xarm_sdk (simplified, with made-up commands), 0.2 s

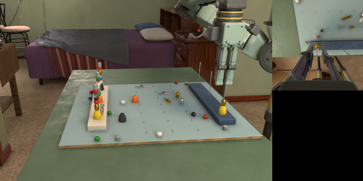R 489 154 141, 0 1 -100, -2 -100 -1, 28. Base. Camera 774 783 355, -7 -93 -37, -100 8 0
arm.set_servo_cartesian([488.9, 154.3, 141.0, -179.7, 0.0, -1.1])
arm.set_gripper_position(195)
base.move(0.0, 0.0, 0.0)

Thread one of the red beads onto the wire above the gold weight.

arm.set_servo_cartesian([512.3, 153.2, 135.0, -180.0, 0.3, -2.6])
base.move(-0.1, 0.0, 0.0)
